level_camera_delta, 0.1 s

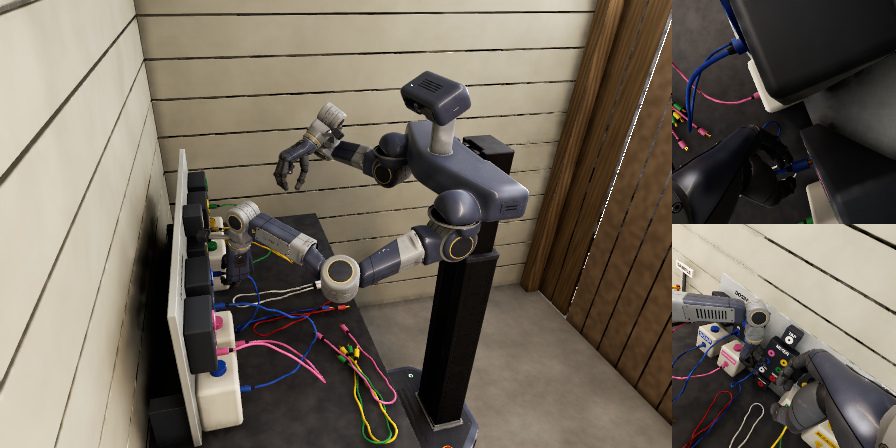R -118 608 1254, -11 96 -26, -87 -22 -45, 23, tips 15 27 124, 23 66 125, 7 66 125, -10 40 66, -21 40 59. L -301 814 1100, -45 63 63, -25 -77 59, 18, tips 14 -31 124, 24 -63 126, 6 -63 125, -10 -41 63, -22 -39 57. Base. Camera 1014, 1 51 86, 100 -2 0

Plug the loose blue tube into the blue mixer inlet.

R500500500500500500500t500500500i500500500m500500500r500500500l501500499 L504501503499498500499t500500500i500500500m500501500r500501503l501500502 B500500500
